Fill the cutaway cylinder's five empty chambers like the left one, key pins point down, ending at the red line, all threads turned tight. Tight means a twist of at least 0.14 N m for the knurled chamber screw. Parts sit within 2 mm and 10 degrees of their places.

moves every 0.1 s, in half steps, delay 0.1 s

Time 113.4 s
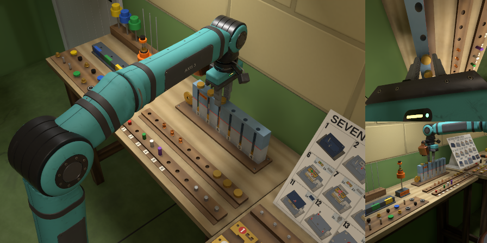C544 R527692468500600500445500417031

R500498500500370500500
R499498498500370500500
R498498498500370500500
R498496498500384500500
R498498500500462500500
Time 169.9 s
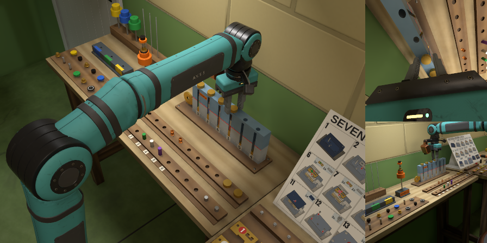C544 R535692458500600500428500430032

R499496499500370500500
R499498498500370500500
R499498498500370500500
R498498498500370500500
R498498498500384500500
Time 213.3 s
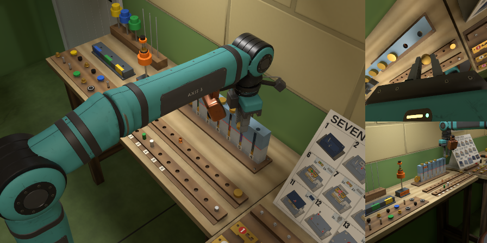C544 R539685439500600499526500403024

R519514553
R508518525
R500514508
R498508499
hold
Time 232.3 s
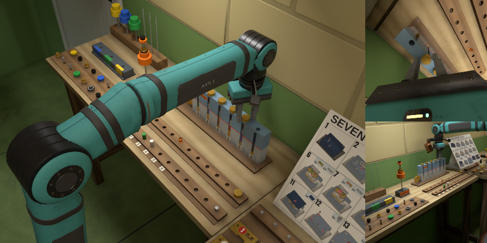C544 R543692448500600500408500460031

R498498499500372500500
R498498499500372500500
R499498498500372500500
R499498498500372500500
R498498499500372500500
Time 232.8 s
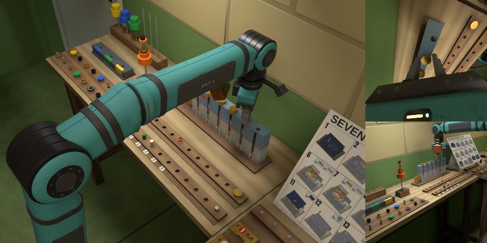C544 R543692448500600500496500400031

R498498500500388500500
R498498500500462500500
R498498499500548500485
R498498499500608500500
R498498499500628500500
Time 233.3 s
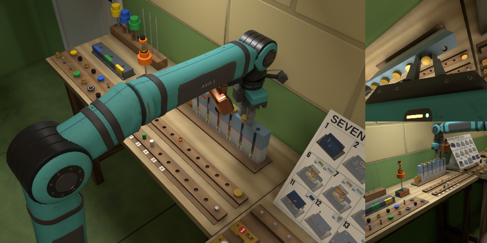C544 R543692448500600500519500402024

R498498500500630500500
R498498500500628500500
R497498499500628500500
R497498499500628500500
R497498500500628500500
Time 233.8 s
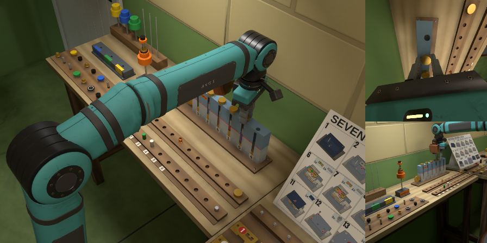C544 R543692448500600500420500441024

R497498500500614500500
R498498499500538500500
R498498500500452500510
R498498500500392500507
R498496499500374500500
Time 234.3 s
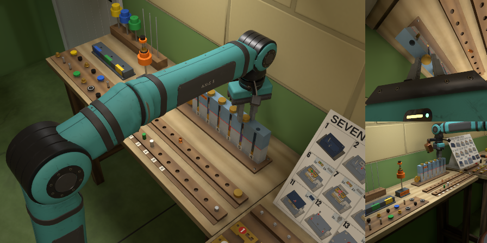C544 R543692448500600500408500460034

R498496499500370500500
R498496499500370500500
R499498498500372500500
R497498499500372500500
R498498500500372500500
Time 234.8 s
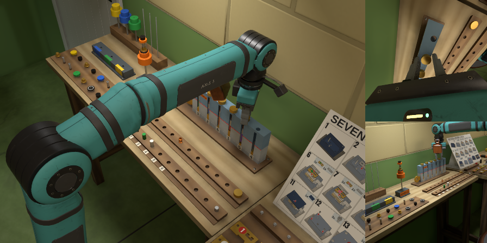C544 R543692448500600500486500401031

R498498500500386500500
R498498500500462500500
R498498499500548500485
R498498499498610499500
R498498499500628500500
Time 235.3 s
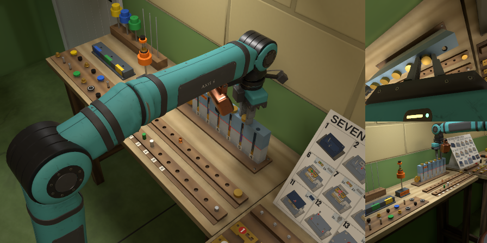C544 R543692448500600500519501402024

R498498500500630500500
R498496500500628500500
R497496499500628500500
R497496499500628500500
R499496499500628500500
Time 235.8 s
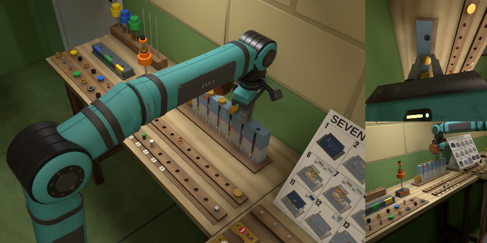C544 R543692448500600500426500433024

R498496499500614500500
R498496499500538500500
R498496500500452500510
R498496500500392500507
R498498499500374500500
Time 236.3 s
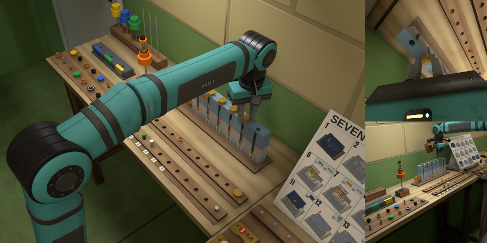C544 R543692448500600500413500452034

R498498499500370500500
R498498499500370500500
R499498498500372500500
R497498499500372500500
R498498500500372500500
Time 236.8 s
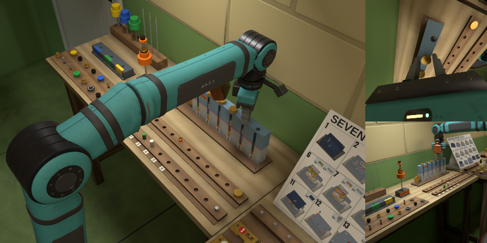C544 R543692448500600500496500400031

R498496500500386500500
R498498500500462500500
R498498499500548500485
R498498499500610500500
R498498499500628500500
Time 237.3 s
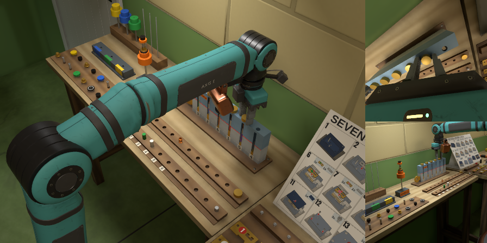C544 R543692448500600500509500400024

R498498500500630500500
R498496500500628500500
R497496499500628500490
R497496499500628500500
R499496499500628500500
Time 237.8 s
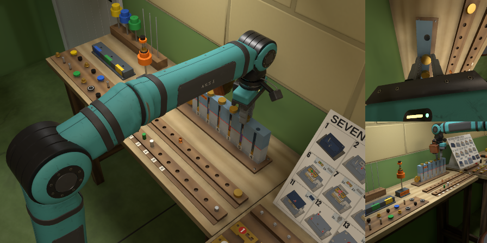C544 R543692448500600500420500441024

R498496499500612500500
R498496499500538500500
R498496500500452500510
R498496500500392500507
R498498499500374500500
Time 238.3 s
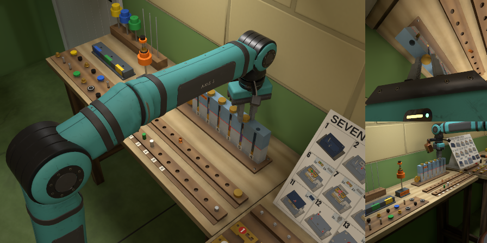C544 R543692448500600500408500460034

R498498499500372500500
R498498499500372500500
R499498498500372500500
R497498499500372500500
R498498500498372500500
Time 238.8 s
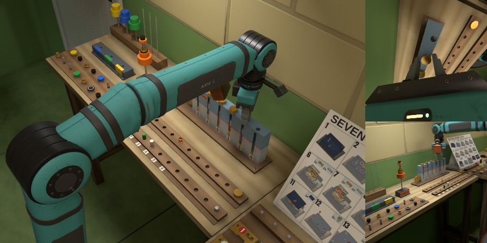C544 R543692448500600501496501400031

R498498500498386500500
R498498500500462500500
R498496499500548500485
R498496499500608500500
R498498499500626500500
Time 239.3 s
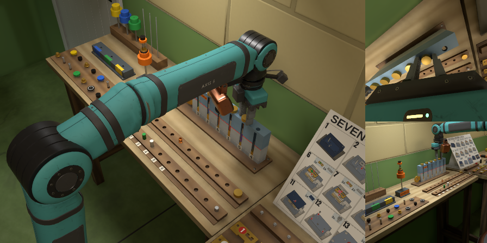C544 R543692448500600500519500402024

R498498500500630500500
R498498500500630500500
R497498499500630500500
R497498499500458500500
hold
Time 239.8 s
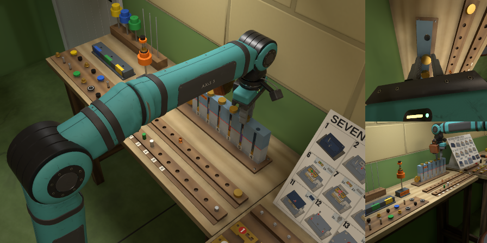C544 R543692448500600500429500429025

hold
hold
hold
R497498499500526500500
R497498499500552500490
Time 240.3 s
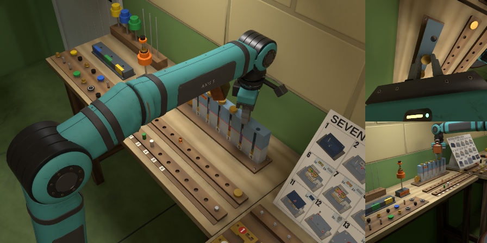C544 R543692448500600500463500407024

R497498499500566500500
R499498498500562500500
R499498498500554500500
R499498498500544500500
R497498500501534499500
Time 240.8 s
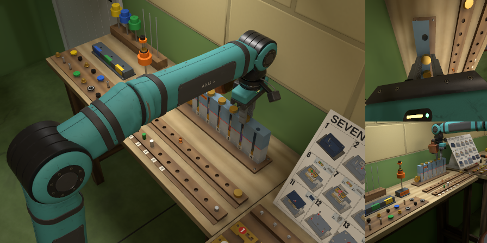C544 R543692448500600500427500432024

R497498500501524499500
R498498499500514500500
R498498499500508500500
hold
hold
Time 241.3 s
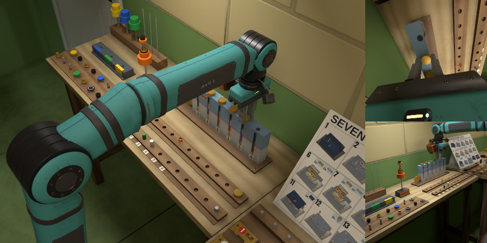C544 R543692448500600500420500441024

hold
R498496499500500500510
R498496499500500500509
hold
R498498499
R496490499500496500500
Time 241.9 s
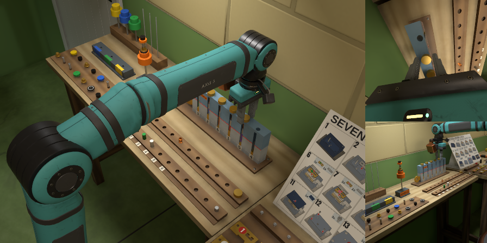C544 R543692448500600500420500441033

R494474498500486500500
R476466499500476500500
R443472501501468498500
R408486503500462500491
R385492501500458500500
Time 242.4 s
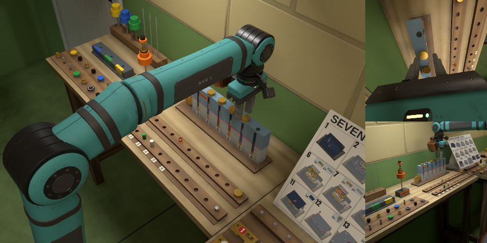C544 R537687449500600500430500429033

R380496502500454500500
R378498501500452500500
R377498502500450500500
R376498502500450500500
R377500503501448502500
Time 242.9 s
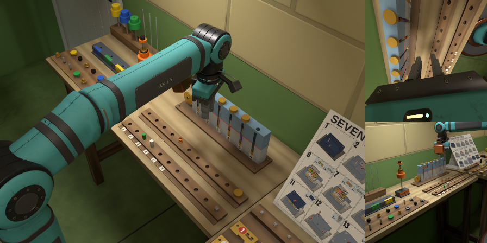C544 R507687449501600500465500406024

R377502502501448502500
R380514501501450502500
R384532502500452500500
R402556501500456502500
R420578501500458502500
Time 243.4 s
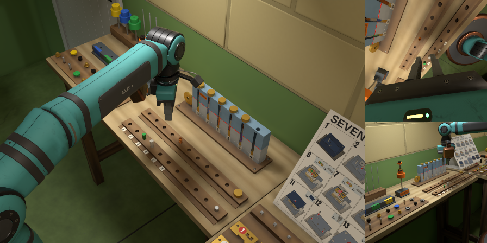C544 R480692450501600500503500400024

R446590500500464502500
R468590499500468500500
R484574498500476500500
R494552499
R496530499
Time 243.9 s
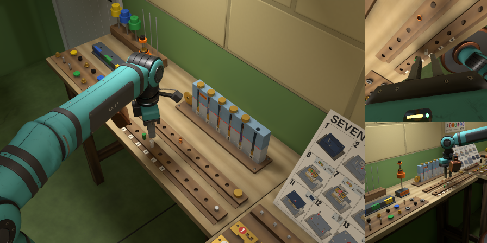C544 R473710450501600500525500403024

R498516499
R499508498
hold
hold
hold
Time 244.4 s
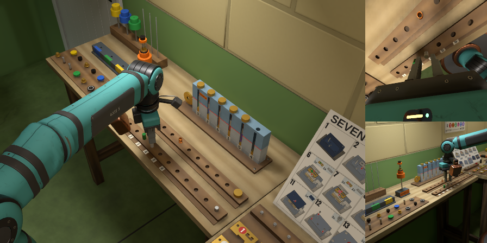C544 R473714450501600500526500403024

hold
hold
R501498498
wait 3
R501510498501498502500
R501522498
R501524498
R499516498
R499506498
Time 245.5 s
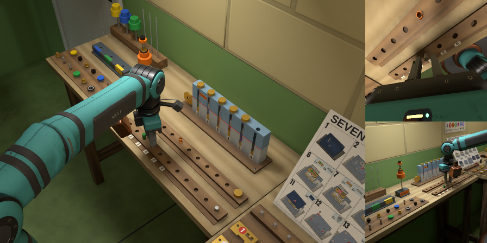C544 R473717450499600500527500404024

R499502498
hold
R501498498500500500484
hold
hold
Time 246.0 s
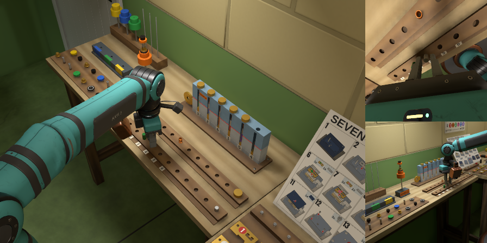C544 R473718450499600500527500404011

hold
R499488498500500500496
R499472498500500500504
R501444498
R504416499
R513396497
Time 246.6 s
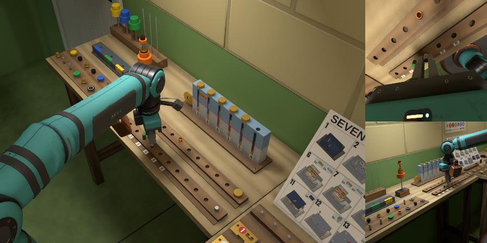C544 R473710450499600500527500404011

R529384493
R550388491
R572398489
R591420486
R609440482
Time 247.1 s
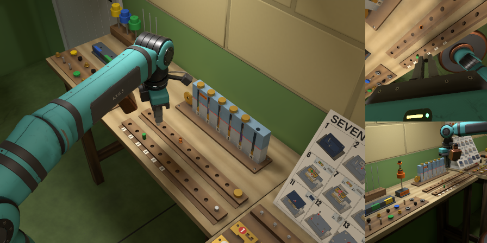C544 R483688449499600501527501404011

R620462479
R626480479
R626492479
R628498480
R628500480
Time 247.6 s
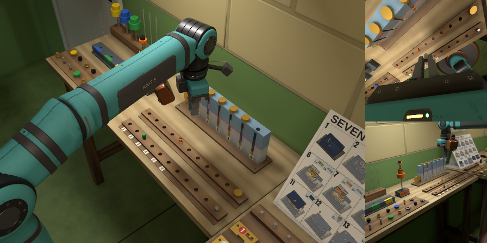C544 R510681445499600501527501404011

R628500480
R626500479
R624500480
R615502482
R597508486
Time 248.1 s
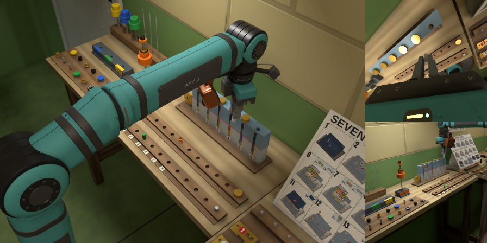C544 R539681440499600501527501404011

R568514488
R535520493
R511516497
R500512500
hold
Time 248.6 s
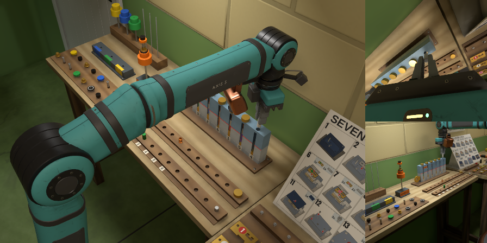C544 R551685438499600500527500404011

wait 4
R496498499
hold
R496498501
hold
hold
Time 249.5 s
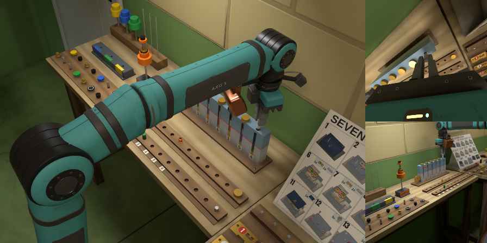C544 R551685439499600500527500404011

hold
R499500498
R499504498
R499512498
R498518499
R496524499
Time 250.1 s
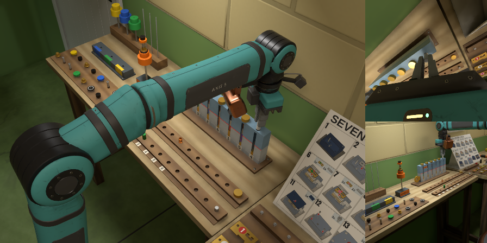C544 R551688439499600500527500404011

R496524499
R496520499
R498514499
hold
hold
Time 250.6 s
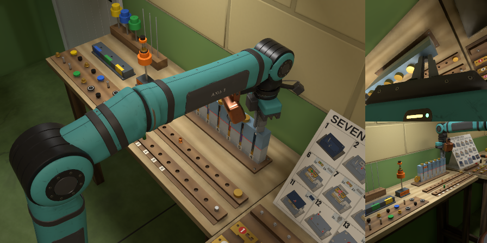C544 R551692439499600500527500404011

hold
R498498499500500500513
hold
hold
hold
R497494497
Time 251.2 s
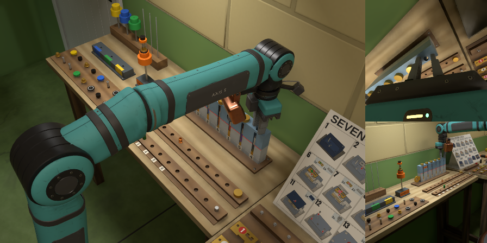C544 R551692439499600500527500404024

R495482495
R489470487
R473468463
R457476438
R443486414
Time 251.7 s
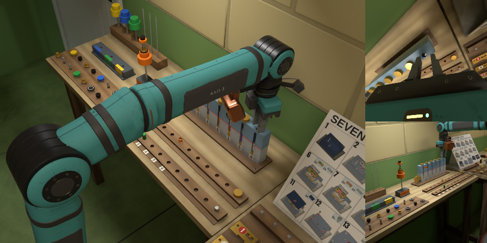C544 R548688435499600500527500404024

R435492403
R432498400
R430500400
R432508400
R434518403
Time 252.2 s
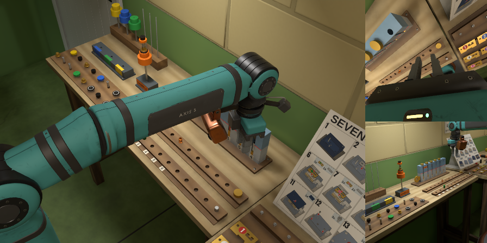C544 R534687413499600501527501404024

R438538408
R444558418
R456580434
R468592452
R481592472
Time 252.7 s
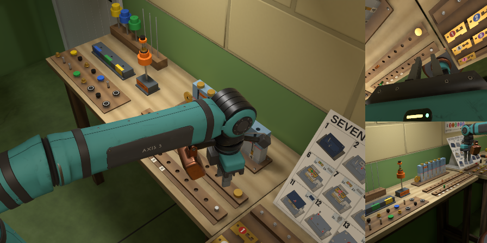C544 R521702393499600501527501404024

R490580485
R494560492
R497540495
R499522498
R498510499
